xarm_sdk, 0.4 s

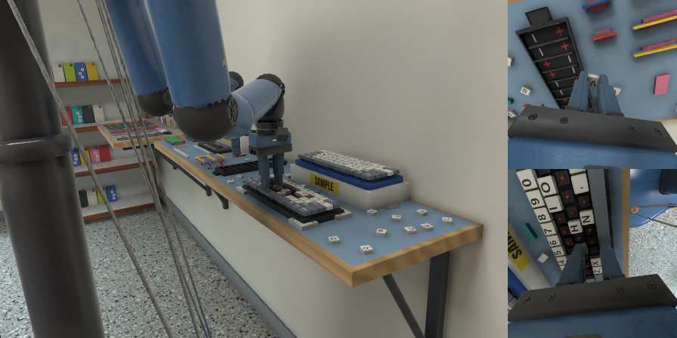R 369 54 46, 0 0 -100, -100 0 0, 27. L 436 412 55, 0 0 -100, 42 91 1, 18. Base. Camera -61 -722 319, 43 87 -26, 89 -45 -6
right.set_servo_cartesian([369.1, 53.9, 46.5, 179.9, 0.1, -90.0])
right.set_gripper_position(245)
left.set_servo_cartesian([436.1, 411.9, 55.1, 179.7, 0.1, 155.3])
left.set_gripper_position(158)
base.move(0.0, 0.0, 0.0)

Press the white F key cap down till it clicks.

right.set_servo_cartesian([368.6, 53.9, 36.5, 179.9, 0.2, -90.0])
left.set_servo_cartesian([427.5, 365.5, 63.9, 180.1, 0.2, 158.6])
left.set_gripper_position(123)
base.move(0.1, -0.1, 0.0)
